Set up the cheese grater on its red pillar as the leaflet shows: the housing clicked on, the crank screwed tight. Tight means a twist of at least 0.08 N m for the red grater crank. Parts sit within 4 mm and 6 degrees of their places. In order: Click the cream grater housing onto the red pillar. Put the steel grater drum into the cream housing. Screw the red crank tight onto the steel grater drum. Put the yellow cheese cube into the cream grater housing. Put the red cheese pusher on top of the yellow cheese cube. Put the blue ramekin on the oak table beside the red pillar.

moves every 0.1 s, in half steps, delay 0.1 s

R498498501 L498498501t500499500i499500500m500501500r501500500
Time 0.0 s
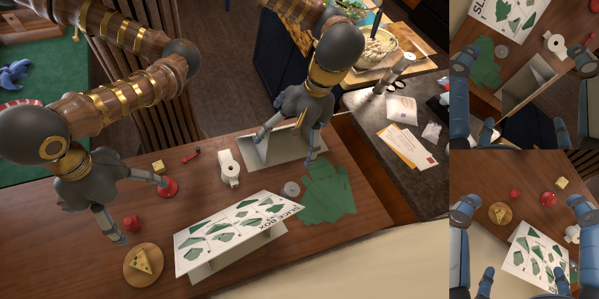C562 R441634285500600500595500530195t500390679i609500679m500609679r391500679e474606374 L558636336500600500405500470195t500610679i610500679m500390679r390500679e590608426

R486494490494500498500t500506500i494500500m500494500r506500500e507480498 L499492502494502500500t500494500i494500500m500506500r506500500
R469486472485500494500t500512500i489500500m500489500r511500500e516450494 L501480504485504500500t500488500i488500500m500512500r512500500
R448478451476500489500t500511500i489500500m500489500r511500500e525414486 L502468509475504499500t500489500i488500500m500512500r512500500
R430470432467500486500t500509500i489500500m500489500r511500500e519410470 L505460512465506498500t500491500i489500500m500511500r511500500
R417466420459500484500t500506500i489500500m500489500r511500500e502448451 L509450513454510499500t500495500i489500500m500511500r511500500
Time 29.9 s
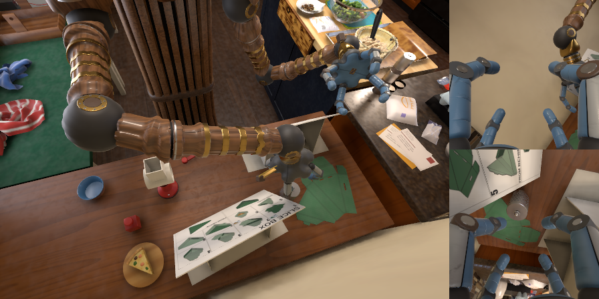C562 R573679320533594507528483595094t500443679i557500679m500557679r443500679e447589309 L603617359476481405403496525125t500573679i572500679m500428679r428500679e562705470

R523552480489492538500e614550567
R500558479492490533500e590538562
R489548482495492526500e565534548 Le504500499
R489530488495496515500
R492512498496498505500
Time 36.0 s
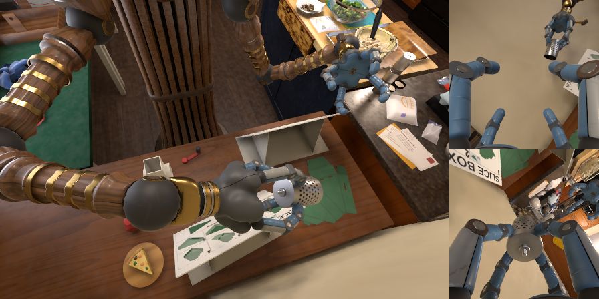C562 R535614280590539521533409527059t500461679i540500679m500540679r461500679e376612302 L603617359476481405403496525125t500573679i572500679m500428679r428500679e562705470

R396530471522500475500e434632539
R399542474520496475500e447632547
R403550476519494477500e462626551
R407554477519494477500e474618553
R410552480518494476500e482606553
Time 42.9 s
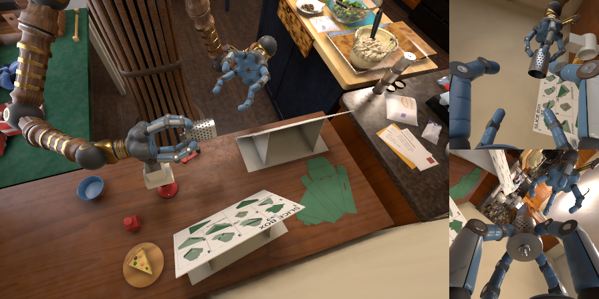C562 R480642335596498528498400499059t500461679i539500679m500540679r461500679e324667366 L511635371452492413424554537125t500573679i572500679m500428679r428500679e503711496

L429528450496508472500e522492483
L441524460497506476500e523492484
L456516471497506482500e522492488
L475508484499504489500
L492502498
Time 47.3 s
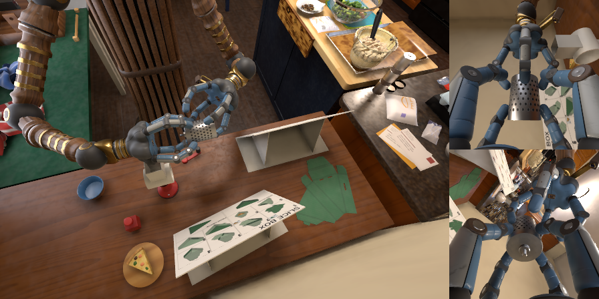C562 R480642335596498528498400499066t500458679i543500679m500543679r458500679e324667366 L487641347445500416441571539090t500554679i553500679m500444679r444501679e523703490

Rt500486500i514500500m500514500r486500500 Lr509496498
Ri510500500m500511500 Lm496507499
Lr509495498
Lr510495498
hold
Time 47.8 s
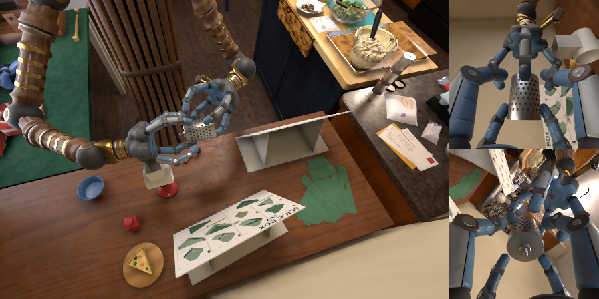C562 R480642335596498528498400499094t500443679i557500679m500557679r443500679e324667366 L487641347445500416441571539089t500554679i553500679m501445679r444501679e523703490

Lm495507498r510494498
Lr510494498
Lm494508498
hold
R494498500 Lr511493498
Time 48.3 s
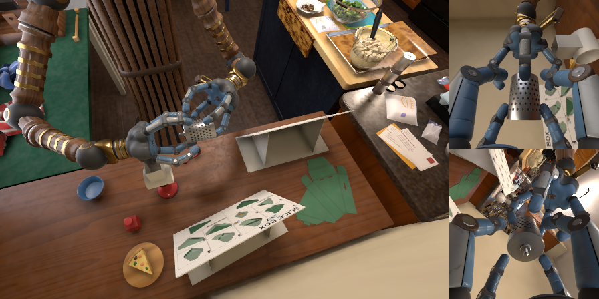C562 R480642335596498528498400499095t500443679i557500679m500557679r443500679e324667366 L487641347445500416441571539089t500554679i553500679m501445679r445501679e523703490

R473498494
R448496487 L498502501m493508498
R426482481e459494513 L494522498
R419468478e454484507 L491546495r512492497
R423460480e459482505 L490570491499498502500m493509498
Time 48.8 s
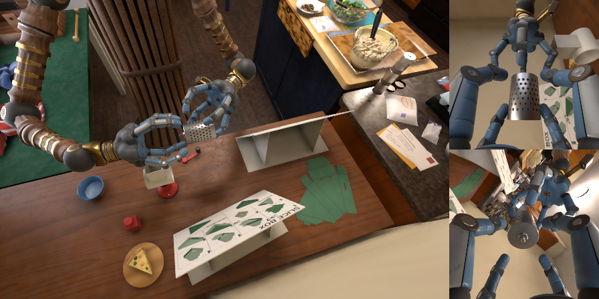C562 R468639331596498528498400499095t500443679i557500679m500557679r443500679e315667370 L486645346445500416441571539089t500554679i553500679m501445679r445501679e518705491

R434466483e467486505 L487588488m492509498
R450498487e480500511 L487596488500498500500
R467530492e492518519 L487598488r512491497
R484528497 L487600488502498501500e456512516
L487600488m492510498e480506519
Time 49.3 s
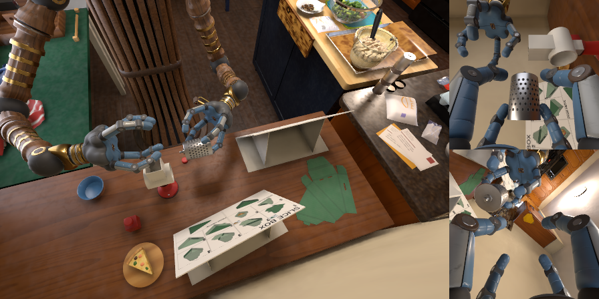C562 R453639327596498528498400499095t500443679i557500679m500558679r443500679e309668373 L483670342447499415440571537089t500554679i554500679m501445679r445501679e497713496

L483596487m491510498r513491497e491502516
L477586487500500500500e491502508
L466556488
L458526488m491511497
L471506494
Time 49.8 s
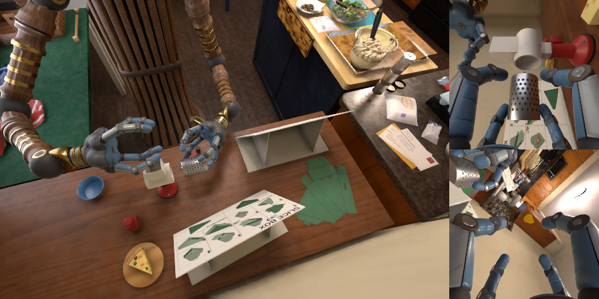C562 R453639327596498528498400499095t500443679i557500679m500558679r443500679e309667373 L476691338447498415439570536089t500554679i554500679m501445679r445501679e495713498

Lm491512497
L501496502r514490496
hold
Lm491513496
hold
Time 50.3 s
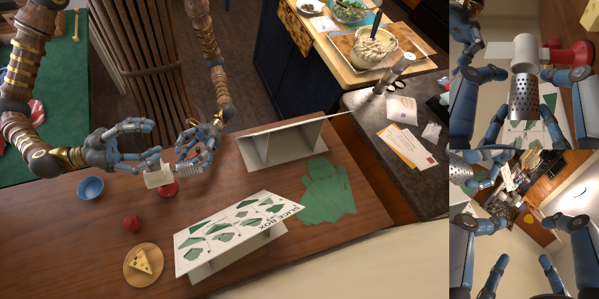C562 R453639327596498528498400499095t500443679i557500679m500558679r443500679e309667373 L474692337447499415439570537089t500554679i554500679m501445679r445501679e494713498

L496498499500504500500m490513496
L491500495500512500500r515490496
L488502492499516502500e460510451
L487500494499514502500m490513496
L487500496500508500500r515489496
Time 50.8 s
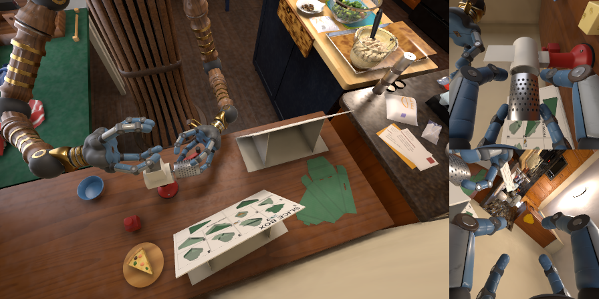C562 R453639327596498528498400499095t500443679i557500679m500558679r443500679e309667373 L472692335441499419442570541089t500554679i554500679m501445679r445501679e490715492

L488498499m490514496
L491498502m489514497
L496498501
L496498499r516489496
L492498500500498500500m489515496
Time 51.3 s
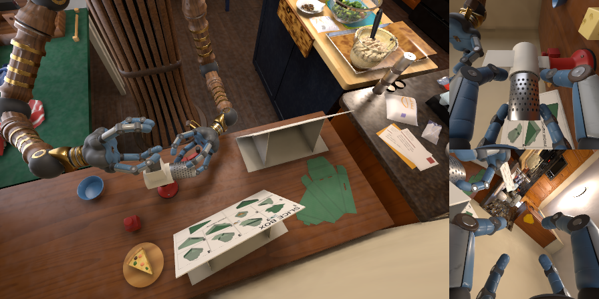C562 R453639327596498528498400499095t500443679i557500679m500558679r443500679e309668373 L469692334438499421443570543089t500554679i554500679m501445679r445501679e486715488

L491498502500496500500
L491498504500494500500
L488498505500494500500
L486498504500492500500m489516495r516488495
L488498505499492502500r517488495
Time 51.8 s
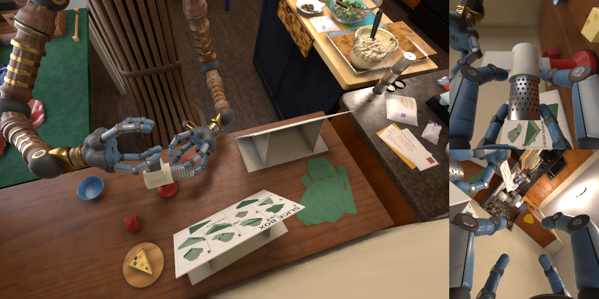C562 R453639327596498528498400499095t500443679i557500679m500558679r443500679e309668373 L466692333442499419441570541089t500554679i554500679m501445679r445501679e489715492

Lm488516495
L499500504498500499500
L501500502
hold
Lm488516495
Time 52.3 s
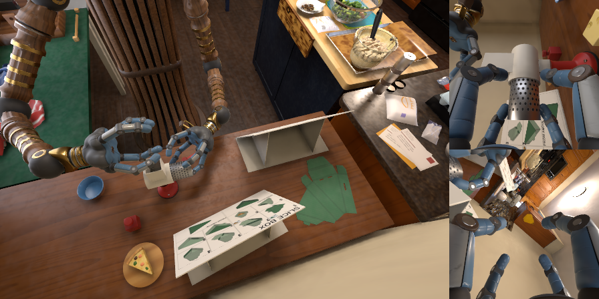C562 R453639327596498528498400499095t500443679i557500679m500558679r443500679e309668373 L465692334444499417440570539089t500554679i554500679m501445679r445501679e491714493

Lr518487495
L497498503m488517495
L487498500500496500500
L480498498m487517495
L475496499500496500500
L473496498
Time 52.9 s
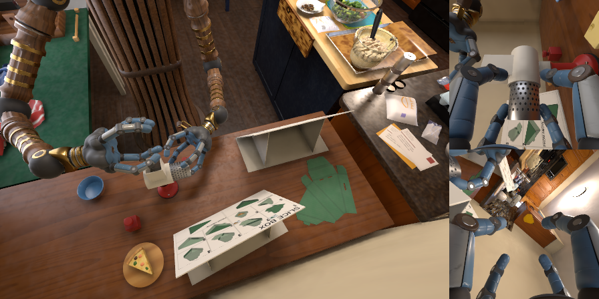C562 R453639327596498528498400499095t500443679i557500679m500558679r443500679e309668373 L462692333446499416439570538088t500554679i554500679m501445679r445501679e491714494

L474498497r519487494
L473498494
L473498494
L478498496t500506500i506500500m487512496r513486495
L487498500m486510496r512486495
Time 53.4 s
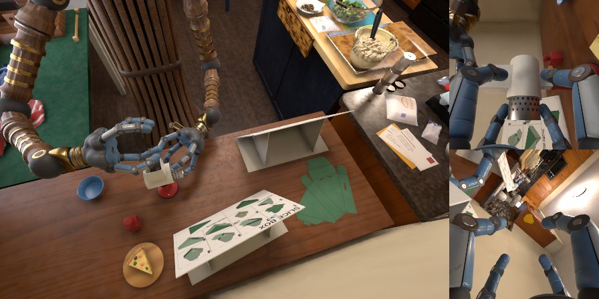C562 R453639327596498528498400499095t500443679i557500679m500558679r443500679e309668373 L455692331447499415439570538089t500554679i554500679m501445679r445501679e488715492

L493498502
L496498501t500507500i507500500m487505496r507488496
L496498501t500504500i504500500m489507496
L498498501t500508500i509500500m490500498r502489498
Lt500511500i512500500m491494499r495490499
